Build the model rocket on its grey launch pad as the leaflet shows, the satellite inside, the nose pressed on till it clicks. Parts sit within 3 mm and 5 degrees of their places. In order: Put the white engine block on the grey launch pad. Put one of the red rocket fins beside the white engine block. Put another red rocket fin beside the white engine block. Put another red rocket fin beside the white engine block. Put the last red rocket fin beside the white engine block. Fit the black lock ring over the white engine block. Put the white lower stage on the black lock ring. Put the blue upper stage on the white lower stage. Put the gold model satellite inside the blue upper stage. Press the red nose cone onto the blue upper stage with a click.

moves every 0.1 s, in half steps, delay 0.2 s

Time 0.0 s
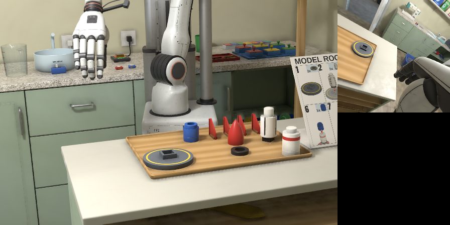C516 R437593715500600501499501400136t521485675i530648677m506649678r482650673l460647646e513525812

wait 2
Ri501500500m501500500r500485502l500497502
Ri503500500m502500500r501441491l502469509
Rm503500500r502416458l509424494
Ri503501500r503429424l511414454
Rr501467433l506445432
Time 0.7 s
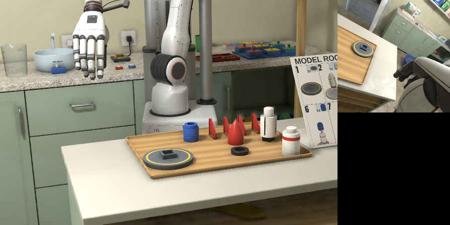C516 R437593715500600501499501400136t521485675i532648677m508649678r483589661l464610655e513525812

Rr501494465l502484452
Rl499502479
Rr501501498l501502494
Rl501501496 B503495500
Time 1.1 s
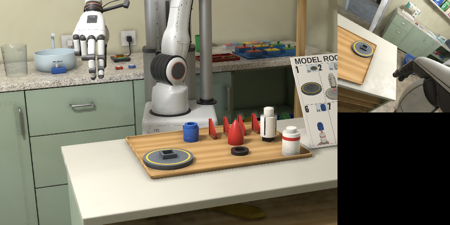C516 R437593715500600501499501400136t521484675i534648677m509649678r485557595l469554590e513525812

Ri500501500l501500498 B509484500
B517471500
B522463500
B522464500
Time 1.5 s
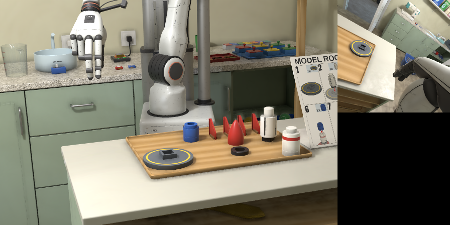C516 R431593712500600501499501400136t521484675i534648677m509649678r486557594l470555585e506525808

B517472500
B508486500
hold
hold
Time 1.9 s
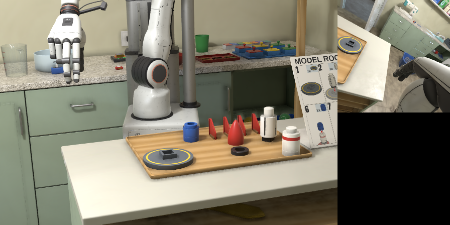C516 R417593704501600501499501400136t521484675i534649677m509649678r486557594l470555585e494525800

hold
hold
hold
hold
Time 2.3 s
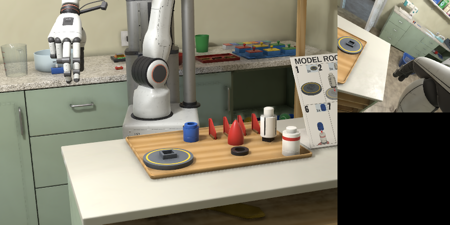C516 R418593704500600501499501400136t521484675i534649677m509649678r486557594l470555585e494525801

R525498491506498495500t500502500i500495501m500498500
R553498485511494489500t500507501i500490501m500493500
R576496476515492486500t500512501i500486501m500488500
R588496473519490484500t500515501i500488500m500488500
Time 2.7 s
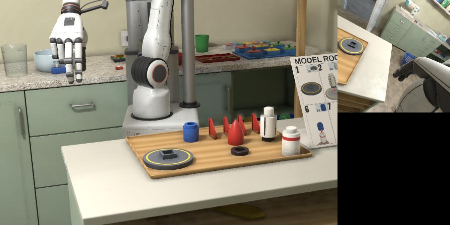C516 R424593703504600505501505400136t521487676i534643678m509647678r486557594l470555585e493525802

R596496470520490482500t500513500i500489500m500488500
R598496470520492482500t500512500i500489500m500488500
R601496468520492482500t500513500i500489500m500488500
R601496468522492482500t500514500i500489500m500488500
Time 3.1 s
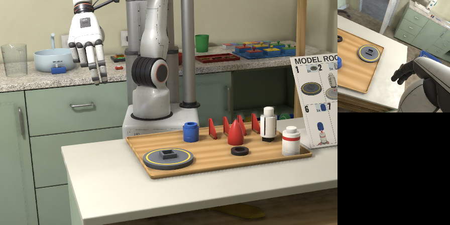C516 R445592698514597521509520402103t521504676i534627678m509630678r486557594l470555585e486524802

R602496470522494482500t500512500i500489500m500488500
R600496470522494482500t500510500i500489500m500488500
R602498470522494482500t500502500i500495500m500495500
R602498470522496484500t500502500i500496500m500495500
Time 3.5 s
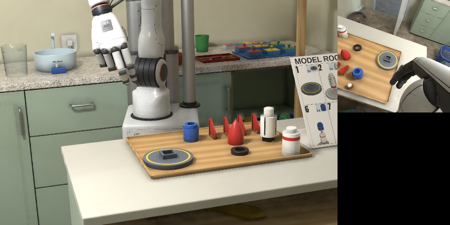C516 R467591692523589538517535408073t521520677i534613678m509615678r486557594l470555585e479523794

R600498470523498486500t500502500m500497500
R602498470523498486500t500499500i500499500m500499500
R600498470523498488500t500508499i500495499m500496499r500500498l501501498
R600498472523498488500t500502500i500500499m500499500r500500499l500500499
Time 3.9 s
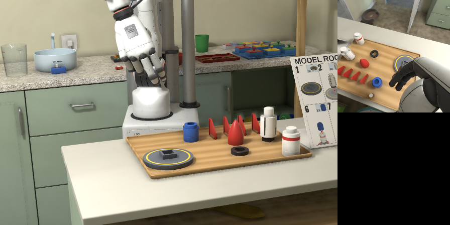C516 R490590686530578555524549416067t522522677i534609678m509610678r486557594l470555585e475522781

R600498472523500488500t500506500i500497500m500497500r500500499
R602498472523502490500t500498500i500503500m500501500r500500501
R600498472523502492500
R600498472523502492500i500502500
